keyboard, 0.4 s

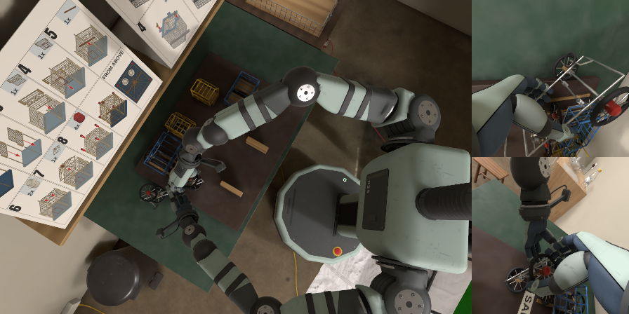R -145 960 102, 10 99 -4, -71 4 -71, 51, tips 13 3 105, 18 65 105, 3 68 105, -11 64 102. L -214 1024 84, -48 5 88, -1 -100 5, 61, tips 13 0 105, 18 -77 106, 3 -69 106, -10 -72 102. Base. Camera 1099, 0 98 18, 100 0 0

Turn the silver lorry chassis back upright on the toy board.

R> f3 x15 middle 1 -1 -1 ring 1 0 1 L> x15
